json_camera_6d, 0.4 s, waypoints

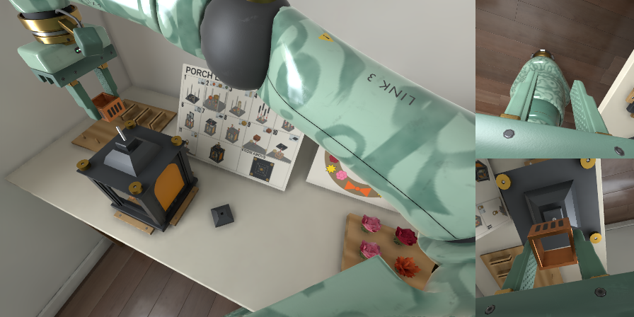R -254 -102 393, 0 63 77, -40 71 -58, 41. L -424 239 300, 1 63 78, 32 -74 59, 40. Base. Head -20 51. Camera 582, 0 -63 -78
{"right": {"position": [-0.254, -0.102, 0.393], "rotation": [0.918, 0.309, -0.251, -0.398, 0.709, -0.582], "gripper": 0.041}, "left": {"position": [-0.424, 0.239, 0.300], "rotation": [-0.947, -0.247, 0.207, 0.323, -0.737, 0.594], "gripper": 0.040}, "base": [0.000, 0.000, 0.000], "head": [-0.357, 0.890]}

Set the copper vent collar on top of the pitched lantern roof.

{"right": {"position": [-0.260, -0.068, 0.439], "rotation": [0.915, 0.316, -0.250, -0.403, 0.713, -0.574], "gripper": 0.029}, "left": {"position": [-0.424, 0.238, 0.300], "rotation": [-0.947, -0.247, 0.207, 0.322, -0.738, 0.593], "gripper": 0.040}, "base": [0.000, 0.000, 0.000], "head": [-0.356, 0.890]}
